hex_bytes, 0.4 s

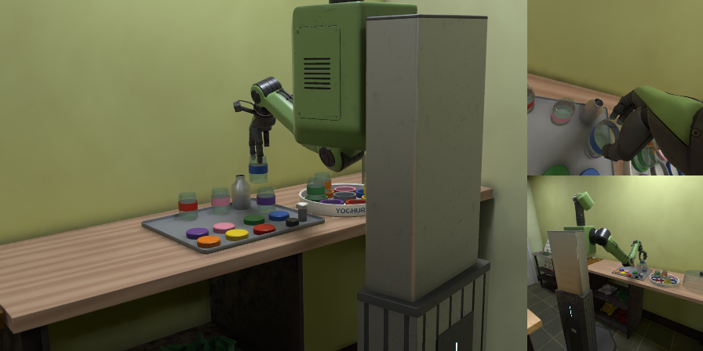R -26 319 1777, 0 100 0, -15 0 99, 44, tips 15 16 124, 24 75 125, 6 75 125, -10 42 56. Base. Camera 496, -1 21 98, 100 3 0

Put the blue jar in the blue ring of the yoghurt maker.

42190F7CF8137F7B92B2D800800800800800800800800800800800800800800800
